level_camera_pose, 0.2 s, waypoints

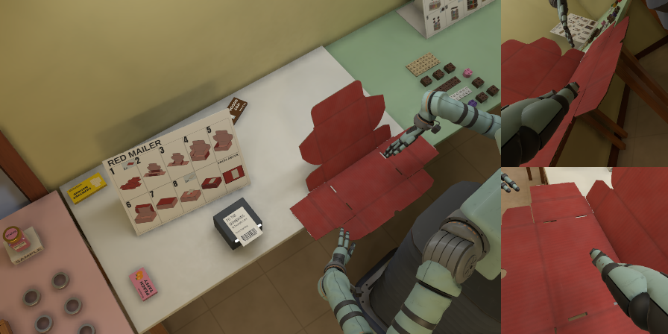R 520 1526 888, 29 79 -53, -90 41 13, 23, tips 46 88 62, 22 119 84, 4 128 85. L 262 1618 569, 6 96 27, -23 28 -93, 25, tips 46 -87 62, 22 -120 81, 3 -129 86. Base. Camera 2404, -1 87 49, 100 1 0
R630882472529579447410541513023t500500500i500500500m500500500 L566905392506596527477528407025t500500500i500500500m500500500 B500500500

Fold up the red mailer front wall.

R622881464530574440417551521023t499500500i500502497m501499501 L567909382501596529473528408024t501500499
